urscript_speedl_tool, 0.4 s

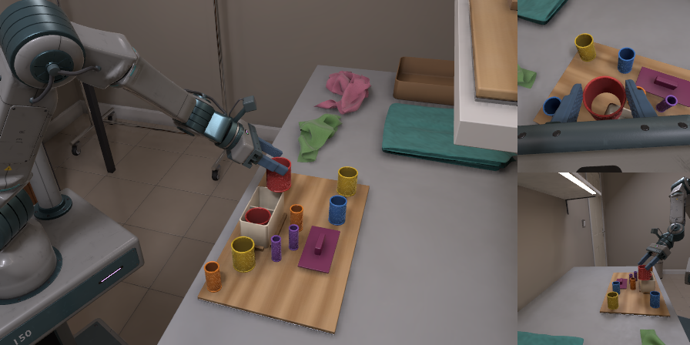R 23 600 864, 77 62 11, 15 0 -99, 56. Camera 761, -2 59 81, 100 4 0

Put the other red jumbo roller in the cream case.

speedl(in_tool([-0.053, 0.044, -0.048, -0.09, 0.00, 0.08]), a=5)
rq_move(136)
